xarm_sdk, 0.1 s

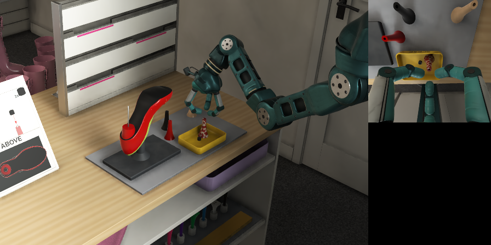R 553 -217 999, 0 0 -100, -74 -67 0, 24, tips 0 -20 137, 18 10 136, -17 10 136. Base. Camera -67 1321 1955, 35 -78 -52, -90 -44 5
arm.set_servo_cartesian([553.2, -217.4, 999.1, 179.8, 0.0, -48.0])
arm.set_gripper_position(137)
arm.move_thumb(0.0, -20.3, 136.7)
arm.move_index(17.7, 10.2, 136.2)
arm.move_middle(-17.3, 10.0, 136.5)
base.move(0.0, 0.0, 0.0)

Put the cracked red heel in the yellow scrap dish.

arm.set_servo_cartesian([553.3, -217.5, 990.0, 179.8, 0.0, -48.1])
arm.set_gripper_position(140)
arm.move_thumb(0.0, -20.9, 136.7)
arm.move_index(18.0, 10.1, 136.1)
arm.move_middle(-17.3, 10.6, 136.6)
